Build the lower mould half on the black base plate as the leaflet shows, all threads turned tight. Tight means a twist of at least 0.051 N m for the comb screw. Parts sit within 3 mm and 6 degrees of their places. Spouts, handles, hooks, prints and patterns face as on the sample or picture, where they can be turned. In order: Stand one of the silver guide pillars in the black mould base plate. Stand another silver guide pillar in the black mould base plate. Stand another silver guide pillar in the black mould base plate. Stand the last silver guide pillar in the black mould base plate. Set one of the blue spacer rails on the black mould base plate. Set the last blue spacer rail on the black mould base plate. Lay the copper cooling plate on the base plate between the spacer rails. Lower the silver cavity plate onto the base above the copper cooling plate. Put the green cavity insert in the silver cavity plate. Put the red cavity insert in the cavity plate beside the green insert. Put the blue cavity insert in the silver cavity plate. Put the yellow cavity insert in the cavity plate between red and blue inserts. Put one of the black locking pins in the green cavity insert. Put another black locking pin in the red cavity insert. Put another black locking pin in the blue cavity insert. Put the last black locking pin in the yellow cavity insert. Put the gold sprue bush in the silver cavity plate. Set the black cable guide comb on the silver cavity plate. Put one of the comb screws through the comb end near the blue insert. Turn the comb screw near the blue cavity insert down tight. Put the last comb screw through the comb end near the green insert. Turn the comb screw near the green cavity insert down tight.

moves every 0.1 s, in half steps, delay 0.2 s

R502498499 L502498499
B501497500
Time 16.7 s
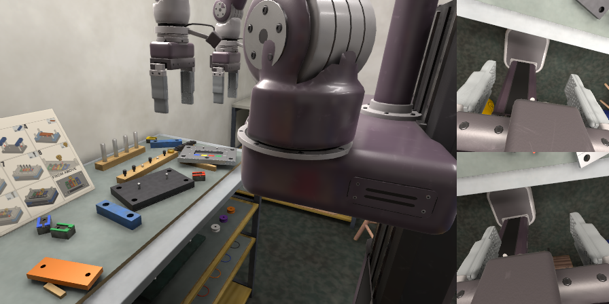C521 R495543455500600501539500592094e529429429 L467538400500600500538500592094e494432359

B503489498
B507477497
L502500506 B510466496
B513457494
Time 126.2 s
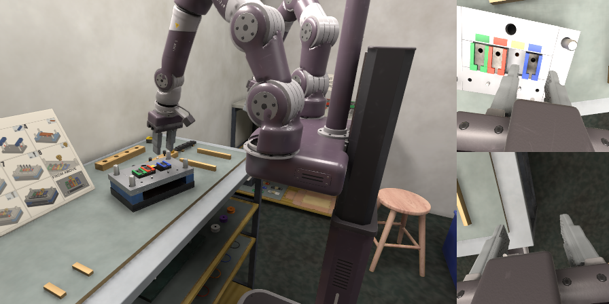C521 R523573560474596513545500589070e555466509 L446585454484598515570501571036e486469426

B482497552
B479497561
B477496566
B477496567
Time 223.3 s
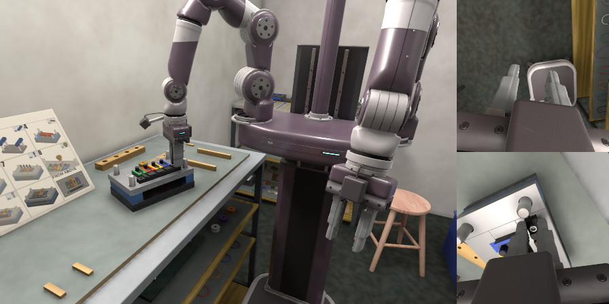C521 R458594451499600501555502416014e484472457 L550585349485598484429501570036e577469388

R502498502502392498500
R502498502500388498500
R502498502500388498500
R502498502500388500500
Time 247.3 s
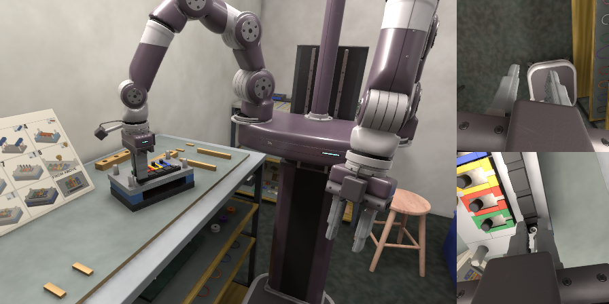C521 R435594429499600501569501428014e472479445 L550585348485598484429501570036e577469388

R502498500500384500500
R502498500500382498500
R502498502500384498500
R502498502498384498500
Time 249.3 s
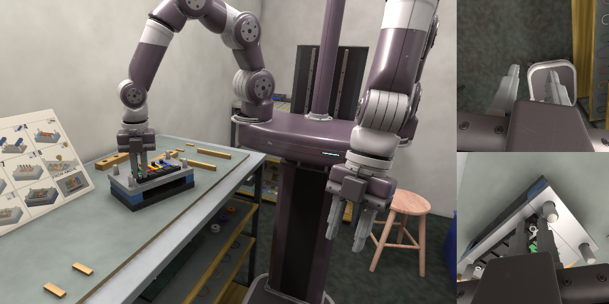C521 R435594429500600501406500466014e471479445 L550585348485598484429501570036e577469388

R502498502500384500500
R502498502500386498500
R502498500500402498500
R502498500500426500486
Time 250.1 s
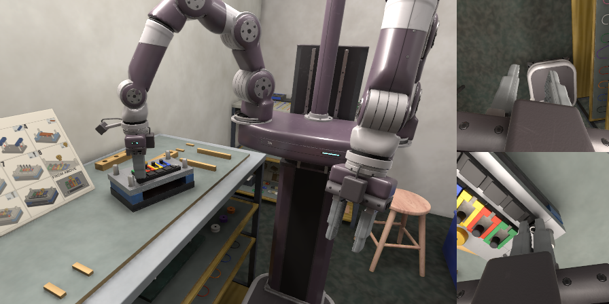C521 R435594429500600501522501402008e471479445 L550585348485598484429501570036e577469388

R502498502500530500500
R502498502500560502500
R502498502500588502500
R502498502500606502500
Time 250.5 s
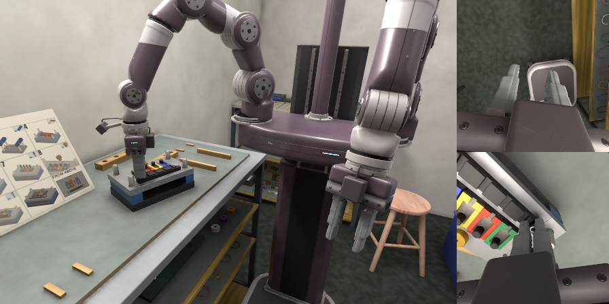C521 R435594429500600501513501401007e471479445 L550585349485598484429501570036e577469388

R502498502502614502500
R502498502502616500500
R502498502500616500500
R502498502500616502500
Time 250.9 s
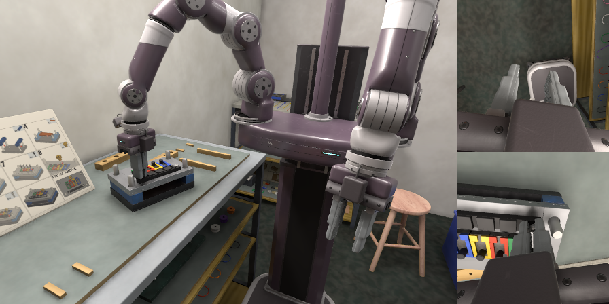C521 R435594429499600501442500419007e471479445 L550585348485598484429501570036e577469388

R502498502500616502500
R502498502500616502500
R502498502500616500500
R500498502500616500500
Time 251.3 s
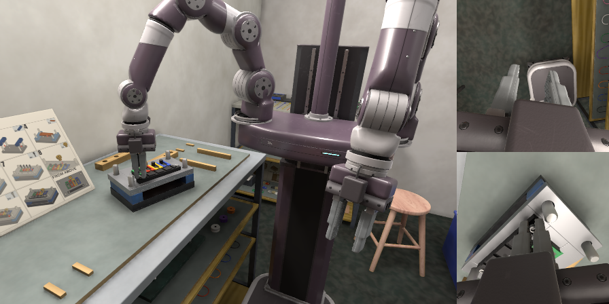C521 R435594429499600501400499494007e471479445 L550585348485598484429501570036e577469388

R500498502500616502500
R500498502500616502500
R500498502500616502500
R500498502500616502500
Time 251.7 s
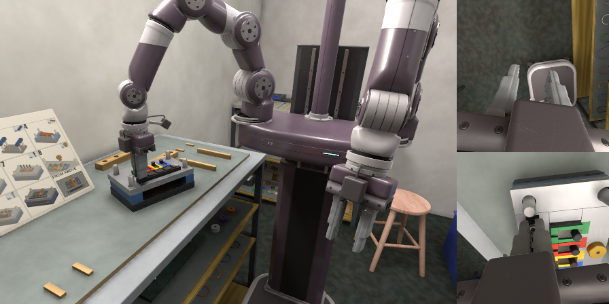C521 R435594429500600501432499573007e471479445 L550585348485598484429501570036e577469388

R500498502500616502500
R500498502500616502500
R500498502502616502500
R500498502502616502500
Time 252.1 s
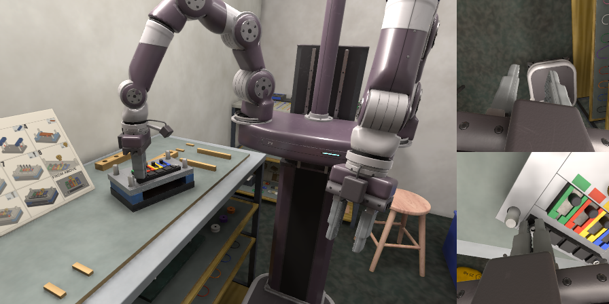C521 R435594429500600501513499599007e471479445 L550585348485598484429501570036e577469388

R500498502500616502500
R500498502500616502500
R500498502501618504500
R500498502501618504500
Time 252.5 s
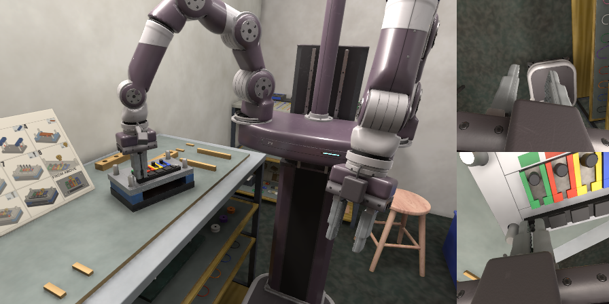C521 R435594429500600501585499553007e471480445 L550585348485598484429501570036e577469388

R500498502500616502500
R500498502500612502500
R500498502500596502500
R502498502500574502500
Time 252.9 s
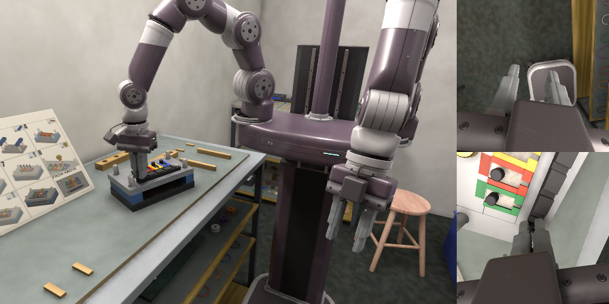C521 R435594429500600501594500467007e471480445 L550585348485598484429501570036e577469388

R502498502500542502500
hold
hold
hold
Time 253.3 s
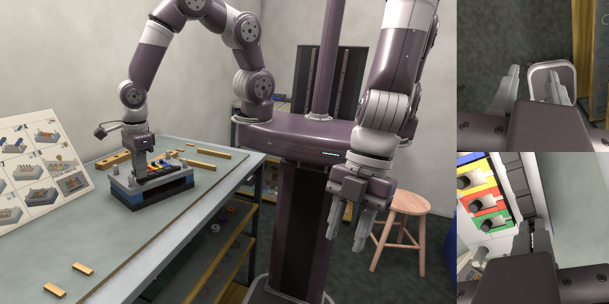C521 R435594429500600501563501422007e471479445 L550585348485598484429501570036e577469388

R502498502500500500510
R502498502500500500507
hold
hold
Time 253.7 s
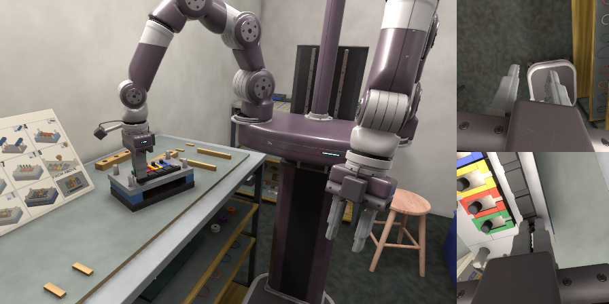C521 R435594429500600501562501422017e471479445 L550585348485598484429501570036e577469388

R502496502500484500500
R502496502500456500500
R502498502500426500500
R502498502500402500500
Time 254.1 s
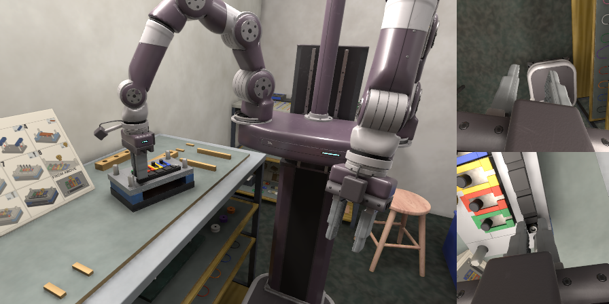C521 R435594429500600501569501428014e471479445 L550585348485598484429501570036e577469388

R502498502500388500500
R500498500500384498500
R502498500500384498500
R502498502498384498500
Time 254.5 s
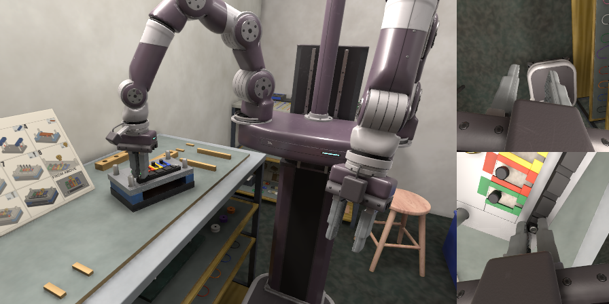C521 R435594429499600501600501495014e472479445 L550585348485598484429501570036e577469388

R502498502498384498500
R502498502500384500500
R502498502500384500500
R502498500500384498500
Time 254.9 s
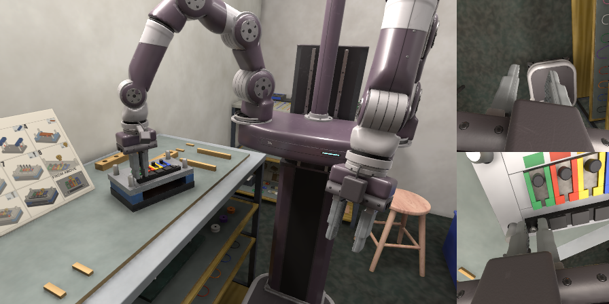C521 R435594429500600501567500574014e471479445 L550585348485598484429501570036e577469388

R502498500500384498500
R502498502500384500500
R502496502500384500500
R502496502500384498500
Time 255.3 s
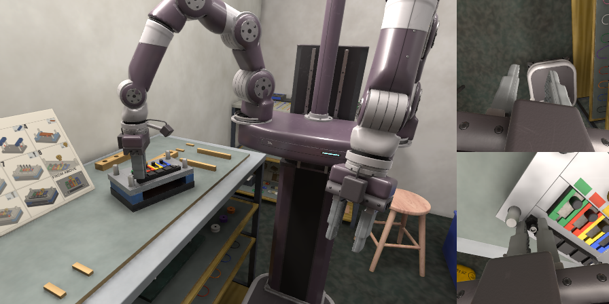C521 R435594429500600501485499599014e471479445 L550585348485598484429501570036e577469388

R502498502500384498500
R502498502500384500500
R502498500500384500500
R502498500500384498500
